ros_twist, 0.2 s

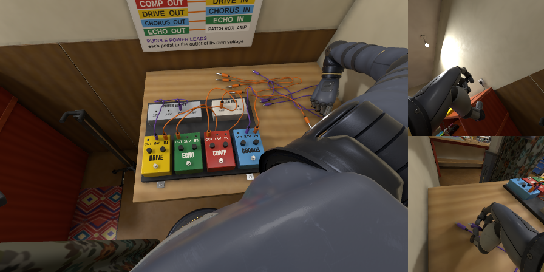R 166 -666 34, -41 -13 -90, -32 95 1, 0, tips 18 36 106, 19 56 108, 6 45 62, -10 42 56, -22 42 51. L 522 285 296, 86 0 -51, -51 0 -86, 33, tips 16 -14 110, 15 -80 110, 6 -43 74, -10 -40 66, -21 -39 60. Base. Head -35 60. Camera 104 -38 598, 40 -28 -87, -58 -82 0

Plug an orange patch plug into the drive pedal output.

right_twist: {linear: {x: 0.028, y: 0.098, z: 0.001}, angular: {x: -0.01, y: 0.01, z: -0.68}}
right_gripper: {position: 0.000}
right_thumb: {thumb_x: 0.000, thumb_y: 0.000, thumb_z: 0.000}
right_index: {index_x: -0.001, index_y: 0.000, index_z: -0.005}
right_middle: {middle_x: 0.000, middle_y: 0.000, middle_z: 0.000}
right_ring: {ring_x: 0.000, ring_y: 0.000, ring_z: 0.000}
right_little: {little_x: 0.000, little_y: 0.000, little_z: 0.000}
left_twist: {linear: {x: 0.000, y: 0.000, z: 0.000}, angular: {x: 0.00, y: 0.00, z: 0.00}}
left_gripper: {position: 0.033}
left_thumb: {thumb_x: 0.000, thumb_y: 0.000, thumb_z: 0.000}
left_index: {index_x: 0.000, index_y: 0.000, index_z: 0.000}
left_middle: {middle_x: 0.000, middle_y: 0.000, middle_z: 0.000}
left_ring: {ring_x: 0.000, ring_y: 0.000, ring_z: 0.000}
left_little: {little_x: 0.000, little_y: 0.000, little_z: 0.000}
cmd_vel: {linear: {x: 0.000, y: 0.000}, angular: {z: 0.00}}
head: {pan: 0.00, tilt: 0.00}
